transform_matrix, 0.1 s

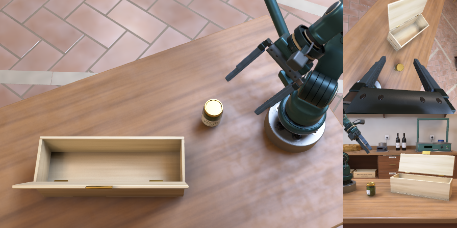R 172 -33 254, 62 -4 -79, 33 -89 30, 80. Camera 491 280 999, -19 -40 -90, -92 40 2
matrix: 0.713 0.331 0.618 0.172 0.446 -0.894 -0.035 -0.033 0.541 0.301 -0.785 0.254; gripper: 0.080

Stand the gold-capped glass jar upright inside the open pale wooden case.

matrix: 0.777 0.107 0.621 0.189 0.278 -0.942 -0.186 -0.049 0.565 0.317 -0.762 0.249
